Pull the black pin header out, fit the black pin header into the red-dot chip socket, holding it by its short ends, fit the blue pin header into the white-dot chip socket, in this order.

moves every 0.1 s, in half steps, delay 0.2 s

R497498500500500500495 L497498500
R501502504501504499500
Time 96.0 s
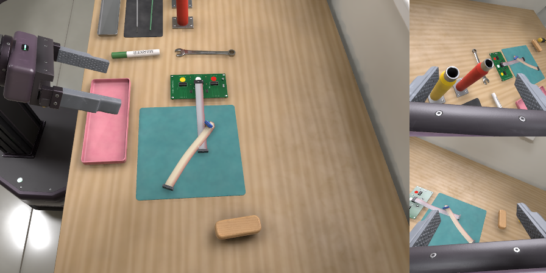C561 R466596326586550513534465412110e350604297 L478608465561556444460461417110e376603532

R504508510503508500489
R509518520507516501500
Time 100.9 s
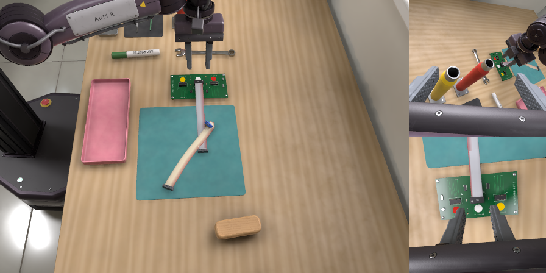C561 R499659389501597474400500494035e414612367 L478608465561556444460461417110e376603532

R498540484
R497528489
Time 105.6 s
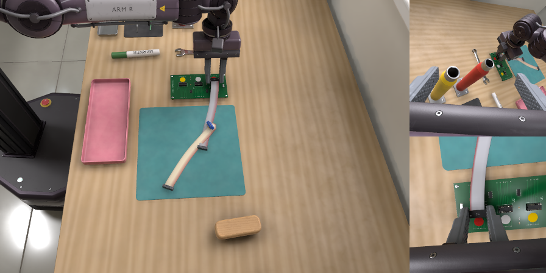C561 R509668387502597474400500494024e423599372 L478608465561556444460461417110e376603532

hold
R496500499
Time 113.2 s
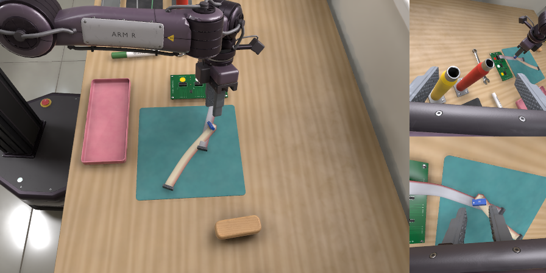C561 R508661357497594467538470412031e427594354 L478608465561556444460461417110e376603532

R494526486501500499500
R494520492
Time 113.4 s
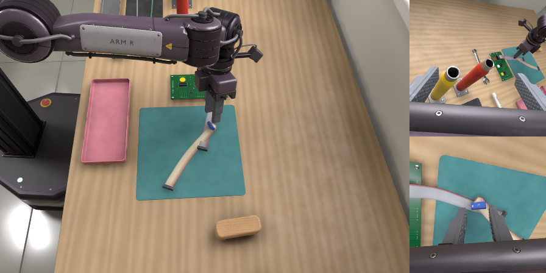C561 R508664356498595468537471412031e427595354 L478608465561556444460461417110e376603532

R494514494
hold
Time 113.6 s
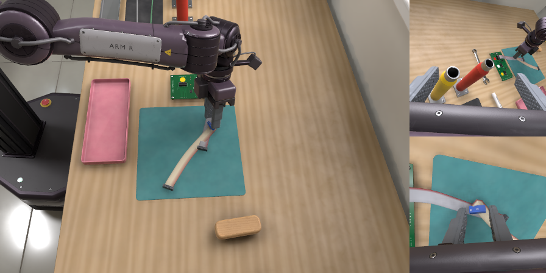C561 R507668354498595469537472411031e427595353 L478608465561556444460461417110e376603532

hold
R496498499500500500469
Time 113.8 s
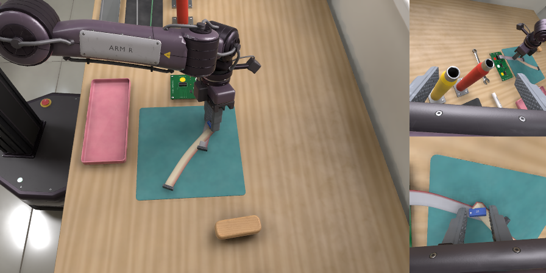C561 R507669354498595469537471411031e427596353 L478608465561556444460461417110e376603532

R496498499
hold
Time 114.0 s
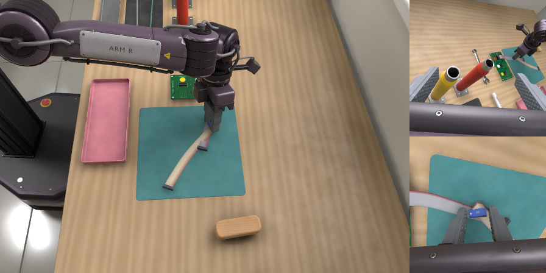C561 R507670354498595469537471411031e427596353 L478608465561556444460461417110e376603532

hold
hold
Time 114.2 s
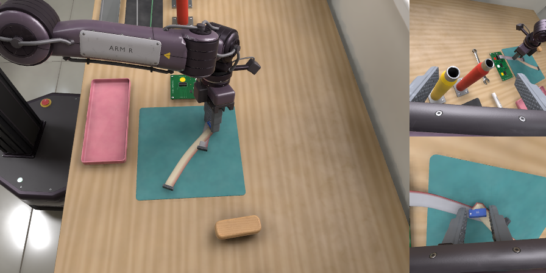C561 R507670354498595469537471411031e427595353 L478608465561556444460461417110e376603532

hold
hold
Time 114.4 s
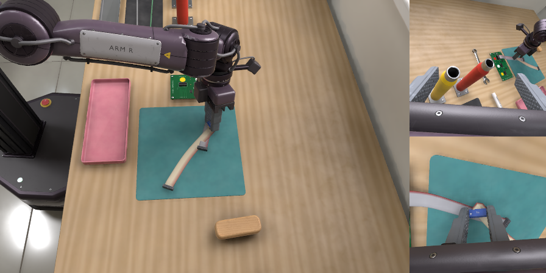C561 R507670354498595469537471411024e427595353 L478608465561556444460461417110e376603532

hold
R494486500503504497500
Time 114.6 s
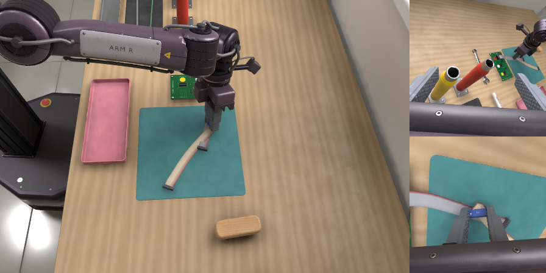C561 R507670354498595469537471411024e427595353 L478608465561556444460461417110e376603532

R494476500504508496500
R493476501506518491500
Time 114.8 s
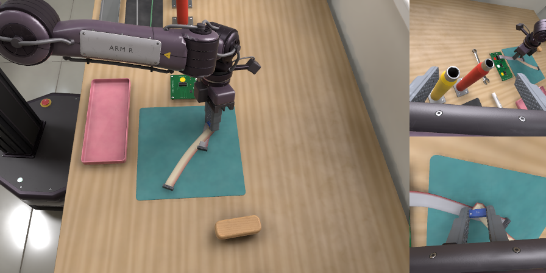C561 R507669354498595469536472411024e426596352 L478608465561556444460461417110e376603532

R492480503507528487500
R490484502507532484500e477536492
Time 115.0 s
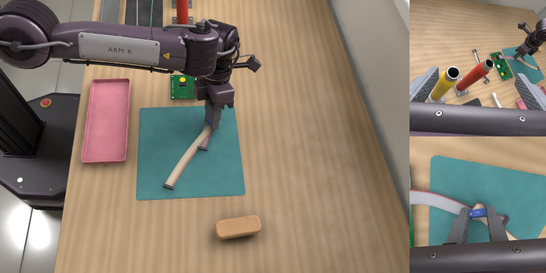C561 R507667354499596471532472409024e426598351 L478608465561556444460461417110e376603532

R492486503507532482500
R490490504504532482500
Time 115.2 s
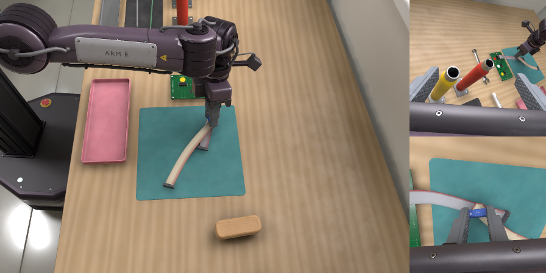C561 R507665354501596473523473406024e424599351 L478608465561556444460461417110e376603532

R490490507503532483500
R490494507501532482500
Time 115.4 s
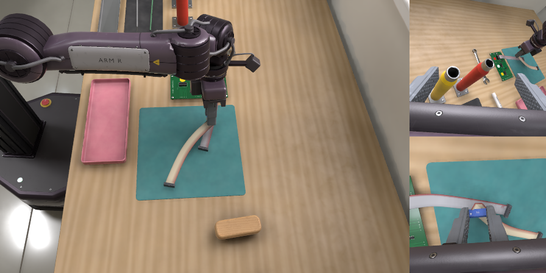C561 R506664355504597475509475404024e421605350 L478608465561556444460461417110e376603532

R490496507500530480500
R490498507500530480500
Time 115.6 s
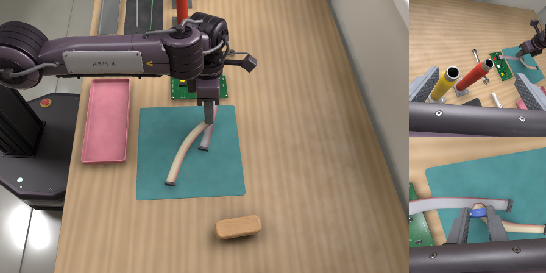C561 R505663356508597475495475403024e418608350 L478608465561556444460461417110e376603532

R490498507500532480500
R489500506498532482500
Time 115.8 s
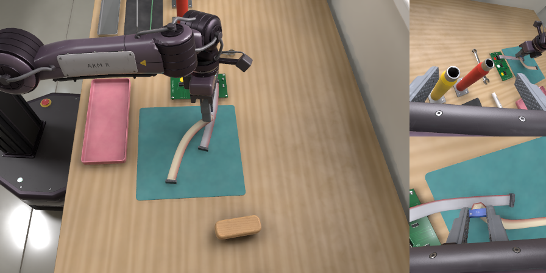C561 R505662357512596474482476405024e415612349 L478608465561556444460461417110e376603532

R490500507498532482500
R490500507498532482500
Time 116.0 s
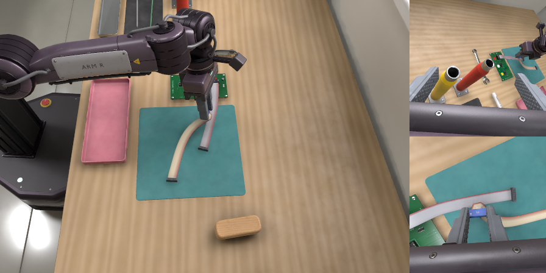C561 R504662358516595472468478408024e412615349 L478608465561556444460461417110e376603532

R490500507496532482500
R492500506493532482500
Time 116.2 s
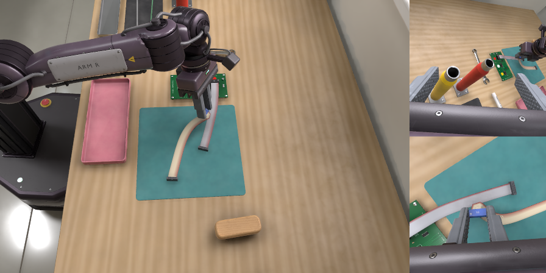C561 R503663359520593468453481414024e409617347 L478608465561556444460461417110e376603532

R490500507493530482500
R489500506491530483500
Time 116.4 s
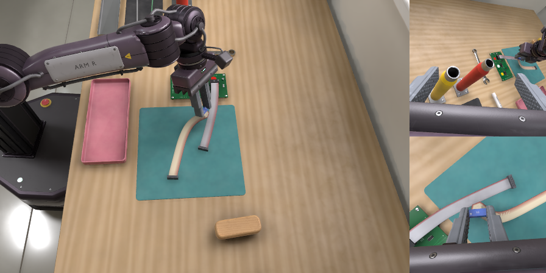C561 R502663360522591464441483421024e408617346 L478608465561556444460461417110e376603532

R489500506490532485500
R492500506490532485500
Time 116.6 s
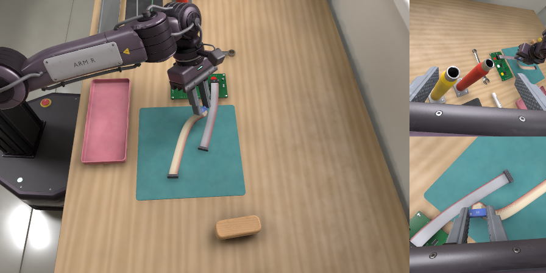C561 R501663361523588458431485429024e408617345 L478608465561556444460461417110e376603532

R490500507490532485500
R490500507489532486500
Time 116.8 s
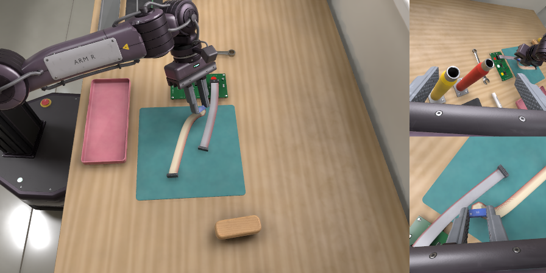C561 R500663361523585452422487439024e409616345 L478608465561556444460461417110e376603532

R490502507487532487500
R490500507486532486500
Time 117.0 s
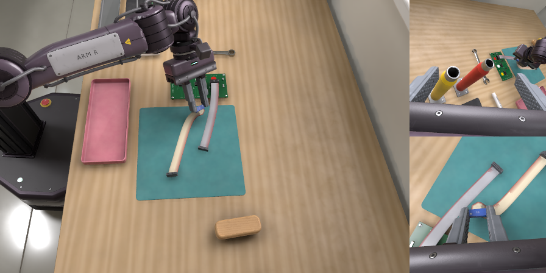C561 R499663362521581446414489450024e411615346 L478608465561556444460461417110e376603532

R490502507486532486500
R490504507487530487500
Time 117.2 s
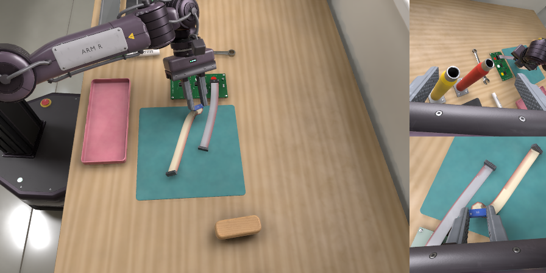C561 R498664363518577439408491461024e414613348 L478608465561556444460461417110e376603532

R490506507487530487500
R490512507487528490500
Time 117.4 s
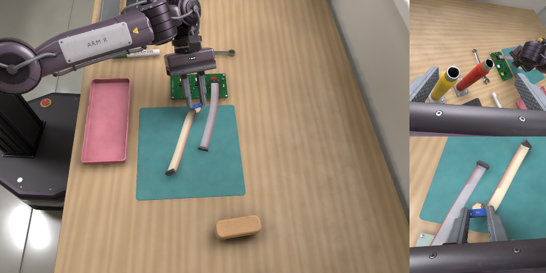C561 R498664364515574434405494470024e415612350 L478608465561556444460461417110e376603532

R492516506487524493500
R493512504491518494500
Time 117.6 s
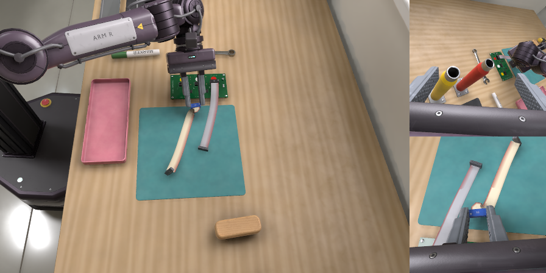C561 R497665365509569428401498485024e418609357 L478608465561556444460461417110e376603532

R494508500496510499500
R494504497499504499500
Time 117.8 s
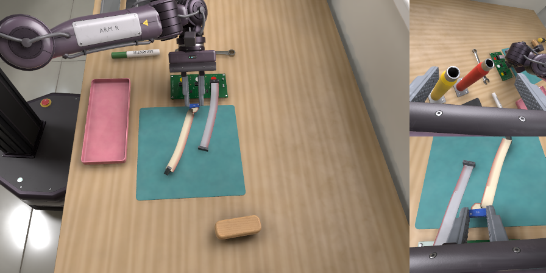C561 R496667366505566425400499492024e419608360 L478608465561556444460461417110e376603532

hold
hold
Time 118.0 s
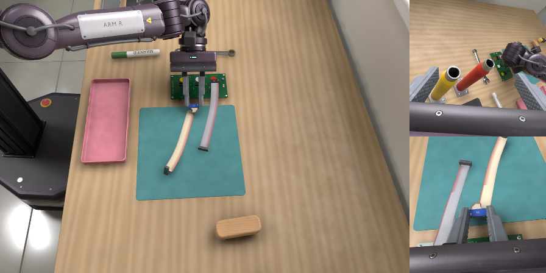C561 R496668366502564423400500497024e420606363 L478608465561556444460461417110e376603532

hold
hold
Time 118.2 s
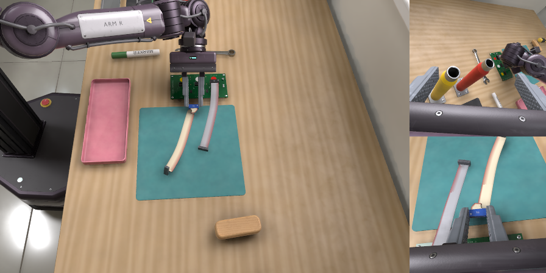C561 R496668366503564423400500497024e420607363 L478608465561556444460461417110e376603532

hold
R499498499
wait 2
